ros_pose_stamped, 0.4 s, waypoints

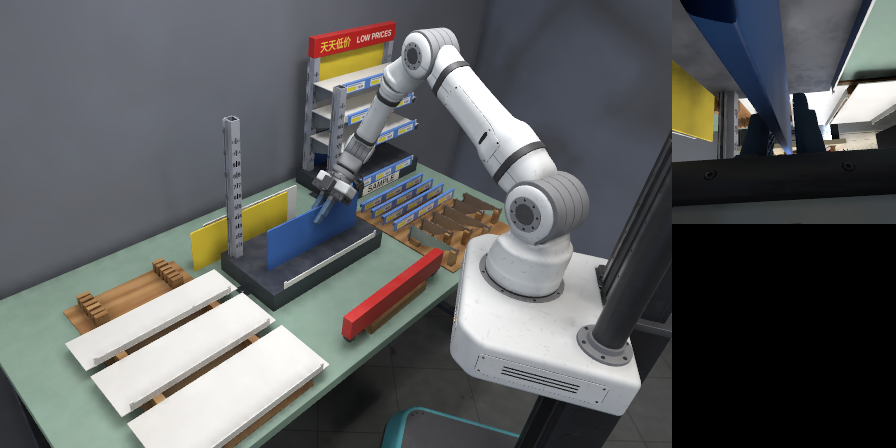R 559 -239 147, 33 60 -73, -88 48 0, 15. Base. Camera 247 886 937, 18 -80 -57, -96 -27 8
pose: {position: {x: 0.5590, y: -0.2389, z: 0.1472}, orientation: {x: -0.474, y: 0.800, z: 0.190, w: 0.316}}
gripper: {position: 0.0146}
base: {forward: 0.0000, left: 0.0000, turn_left: 0.000}

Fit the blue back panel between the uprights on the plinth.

pose: {position: {x: 0.5593, y: -0.2353, z: 0.1457}, orientation: {x: -0.501, y: 0.850, z: 0.085, w: 0.136}}
base: {forward: 0.0002, left: 0.0000, turn_left: 0.000}
